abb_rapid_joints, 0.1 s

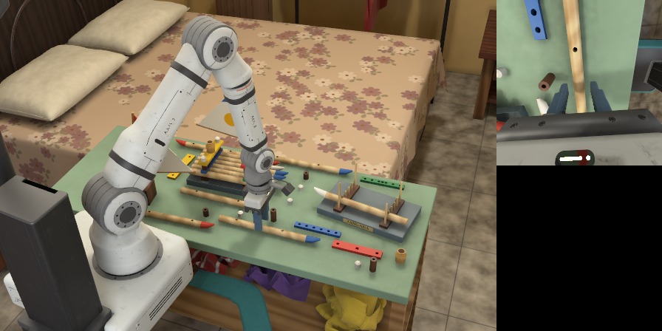R joints 22 41 128 0 11 62, 432 -152 37, 1 0 -100, -99 -10 -1, 37. Torso joints 567. Camera -648 -779 1154, 69 42 -59, 48 -87 -6
MoveAbsJ [22.3,40.7,127.9,0.0,10.9,62.0], vmax, fine, tool0;
g_MoveTo 36.8;
Set_torso [567.5];

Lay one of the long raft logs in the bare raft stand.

MoveAbsJ [22.3,43.3,127.3,0.0,8.9,62.0], vmax, fine, tool0;
